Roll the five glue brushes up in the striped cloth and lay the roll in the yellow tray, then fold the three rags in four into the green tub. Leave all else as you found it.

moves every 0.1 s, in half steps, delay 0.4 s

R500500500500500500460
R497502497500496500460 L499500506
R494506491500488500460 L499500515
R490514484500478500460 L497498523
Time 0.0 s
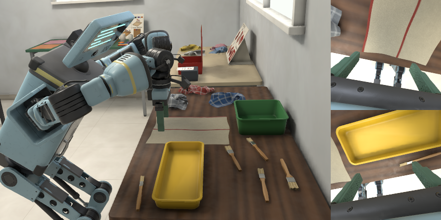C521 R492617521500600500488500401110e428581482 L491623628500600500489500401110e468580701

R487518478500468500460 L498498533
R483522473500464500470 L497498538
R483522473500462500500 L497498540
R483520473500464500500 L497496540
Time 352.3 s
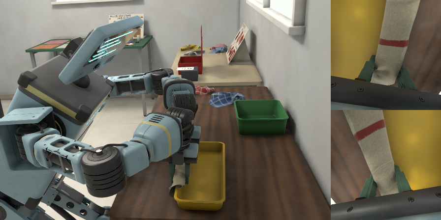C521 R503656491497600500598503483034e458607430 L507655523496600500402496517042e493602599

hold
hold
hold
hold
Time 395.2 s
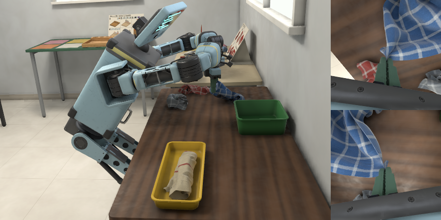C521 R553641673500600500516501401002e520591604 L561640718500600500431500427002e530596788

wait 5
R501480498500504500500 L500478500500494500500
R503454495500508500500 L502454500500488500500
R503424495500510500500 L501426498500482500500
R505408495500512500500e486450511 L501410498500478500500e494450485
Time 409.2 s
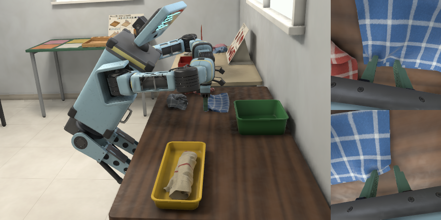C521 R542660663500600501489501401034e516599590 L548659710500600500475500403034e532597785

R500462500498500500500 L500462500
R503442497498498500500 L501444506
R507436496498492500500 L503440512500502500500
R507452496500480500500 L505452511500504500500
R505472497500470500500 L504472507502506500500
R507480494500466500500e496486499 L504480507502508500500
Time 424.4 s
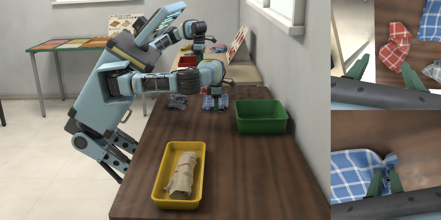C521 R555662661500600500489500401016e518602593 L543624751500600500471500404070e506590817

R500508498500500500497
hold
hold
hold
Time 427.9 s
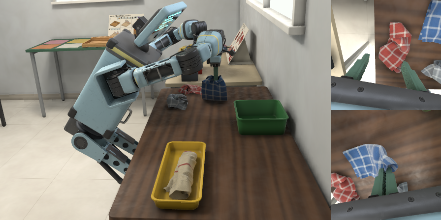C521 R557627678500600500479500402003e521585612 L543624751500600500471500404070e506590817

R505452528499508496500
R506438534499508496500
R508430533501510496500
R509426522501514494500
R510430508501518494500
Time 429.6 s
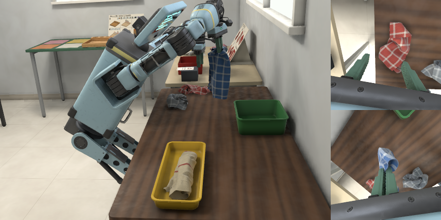C521 R563591677514599499435509425003e513565620 L543624751500600500471500404070e506589817

R519488434505528495500e484496459
R519494432507528494500e486496456
R520496429507530494500
R520496429507530494500
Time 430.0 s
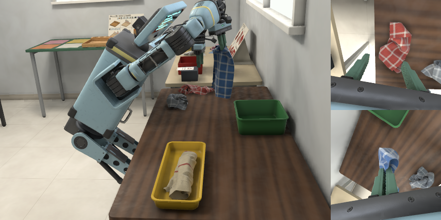C521 R566586667518598498420514441003e511563614 L543625751500600500471500404070e506590817

R522498429504528493500
R520500429504528493500
R520498427507528494500
R520498427507528494500
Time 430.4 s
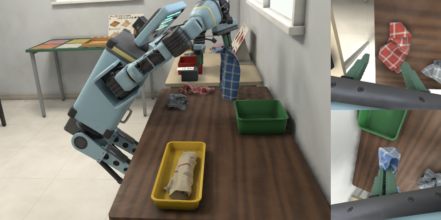C521 R571584652522598499410519460003e508563605 L543624751500600500471500404070e506590817

R522498427507530494500e485502471
R521498431507528494500
R518496438505524495500
R514498447503520495500
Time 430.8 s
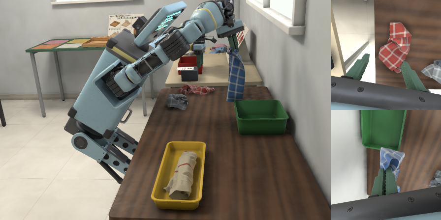C521 R575584637526597498405525481003e506565596 L543624751500600500471500404070e506590817

R512500462503516497500
R508500473501512498500
R505500485
hold
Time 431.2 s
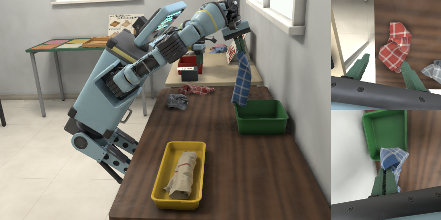C521 R580583622529596497404529502003e503566590 L543624751500600500471500404070e506590817

hold
R500500502502500500500
hold
hold
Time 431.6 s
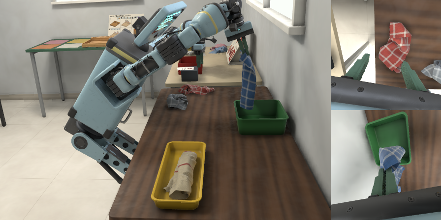C521 R581583615531595496406531511003e503567589 L543624751500600500471500404070e506590817

hold
hold
hold
hold
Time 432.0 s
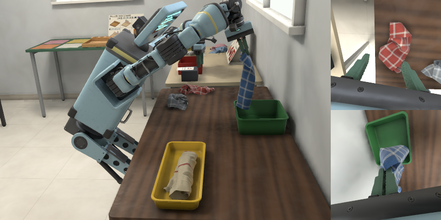C521 R581583615531595496406531511003e503567589 L543624751500600500471500404070e506590817

hold
hold
hold
hold
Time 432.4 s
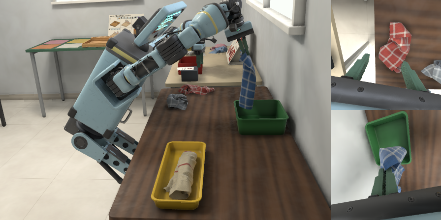C521 R581583616531595496406531511003e503567588 L543624751500600500471500404070e506590817

hold
hold
hold
hold
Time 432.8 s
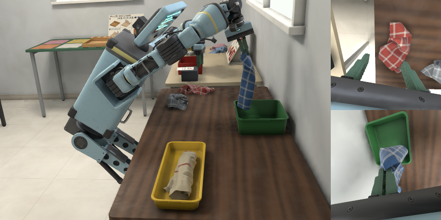C521 R581583616531595496406531511003e503567589 L543624751500600500471500404070e506590817

hold
hold
hold
hold
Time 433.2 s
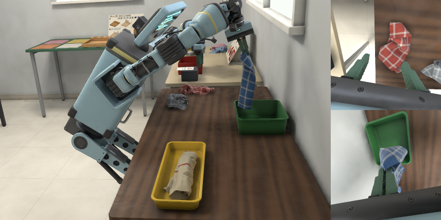C521 R581583616531595496406531511003e503567589 L543624751500600500471500404070e506590817

hold
hold
hold
R501508498
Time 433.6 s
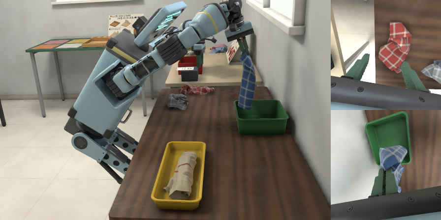C521 R581583616531595496406531511003e503567589 L543624751500600500471500404070e506590817

R504520493
R510532489
R511540487
R509546488e498514482
R510548489e498514484
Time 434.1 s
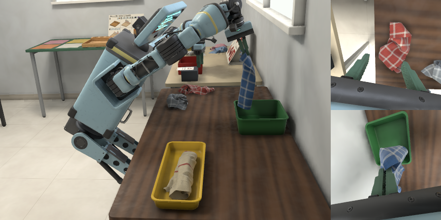C521 R582584615531595496406531511003e503567588 L543624751500600500471500404070e506590817

R509546496e498520484
R508546498500500498500
R510546498
R514546497500500498500
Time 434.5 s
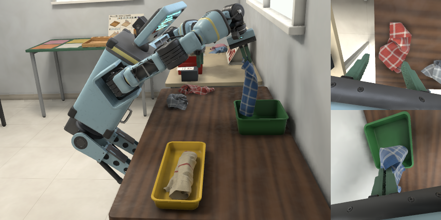C521 R584592613531595496406531511003e503571585 L543624751500600500471500404070e506590817

R520544497501500496500
R526540498
R530538497499500496500
R530536497499500496500
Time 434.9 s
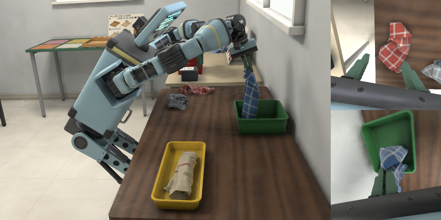C521 R586602612532595496406532511003e503575582 L543624751500600500471500404070e506590817

R532536497499500496500
R532536495499500496500
R532538495499500496500
R532536497501502494500
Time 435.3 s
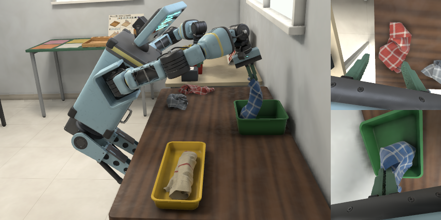C521 R591611611534594496407534511003e505580581 L543624751500600500471500404070e506590817

R532536497501500494500e512512509
R532536495499500494500
R532534497
R532536497499500496500
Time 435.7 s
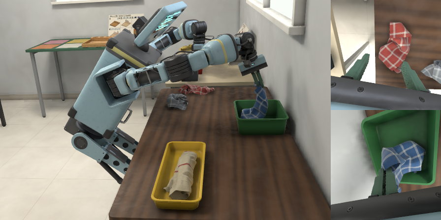C521 R598619610536593495408537510003e509585583 L543624751500600500471500404070e506590817

R532536497501500494500
R532536497501500494500
R526528498
R518518498499500496500
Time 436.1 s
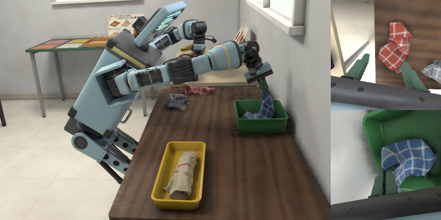C521 R605627610539592495409540510003e511588586 L543624751501600500471500404070e506590817

R508510498
R502502500
hold
hold
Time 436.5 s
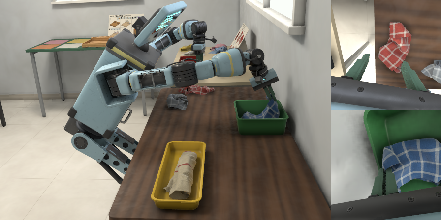C521 R611635609542590495410543510003e515593589 L543624751500600500471500404070e506590817

R500500500
hold
R496494499
R490486500500500502500
R484474500
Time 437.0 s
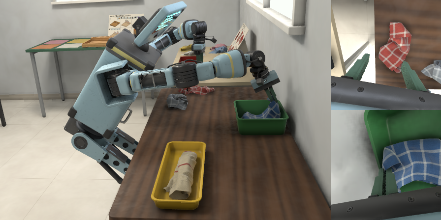C521 R612636609544590495411544510003e515594589 L543624751500600500471500404070e506590817

R480468501501502504500
R473460500
R469454501501500504500
R467450500501500506500e481470488
R465450500501500506500e483470490
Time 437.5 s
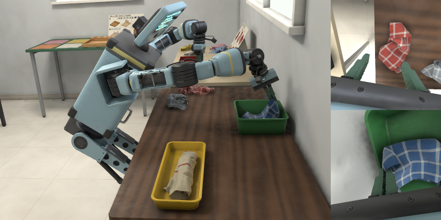C521 R610633609543590495410543510003e514592588 L543625751500600500471500404070e506590817

R465450500499500506500e482468492
R467452500e486472493
R467452500501500504500
R465452500501500506500
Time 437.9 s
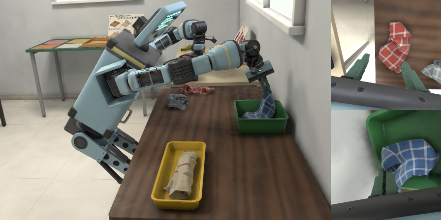C521 R604623609540592495409540511003e511587586 L543624751500600500471500404070e506590817

R466452502501500506500
R466452502501500504500
R466452502501500504500
R466452502501500506500
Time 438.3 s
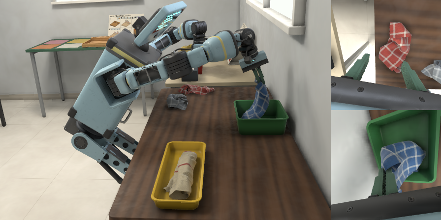C521 R597613609537593495408537511003e507581583 L543624751500600500471500404070e506590817

R469458501
R476466502499502504500
R482476502
R486482503500500502500e492484502
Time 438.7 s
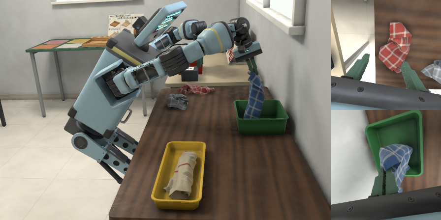C521 R589602609534594496407534511003e504576582 L543625751500600500471500404070e506590817

R492490500
hold
hold
hold
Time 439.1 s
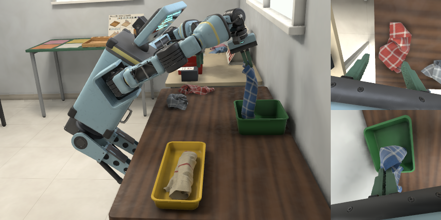C521 R584594610531595496406531512003e502573582 L543624751500600500471500404070e506590817

hold
hold
hold
hold
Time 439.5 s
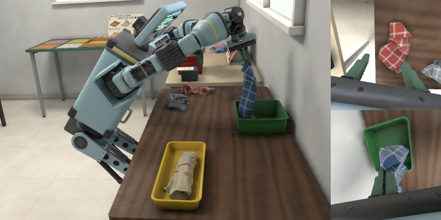C521 R582593610530595496406531512003e501572582 L543624751500600500471500404070e506590817

hold
hold
hold
hold
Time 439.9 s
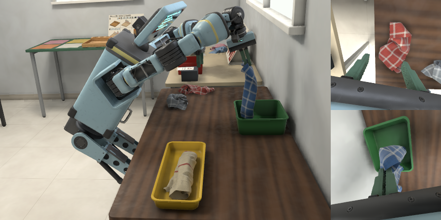C521 R582593610530595496406531512003e501572582 L543624751500600500471500404070e506590817

hold
hold
hold
hold
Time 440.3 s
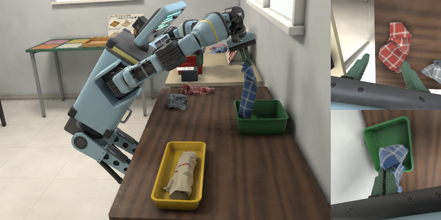C521 R583593610530595496406531512003e501572582 L543624751500600500471500404070e506590817

hold
hold
hold
hold
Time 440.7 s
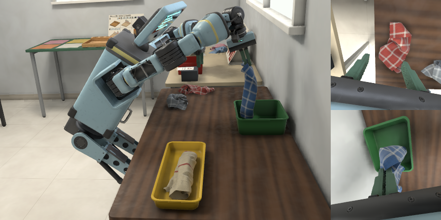C521 R583593610530595496406531512003e501572582 L543624751500600500471500404070e506590817

hold
hold
hold
hold
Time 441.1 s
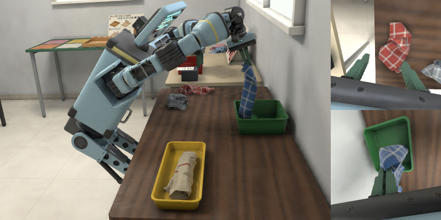C521 R583593610530595496406531512003e501572582 L543624751500600500471500404070e506590817

hold
hold
hold
hold
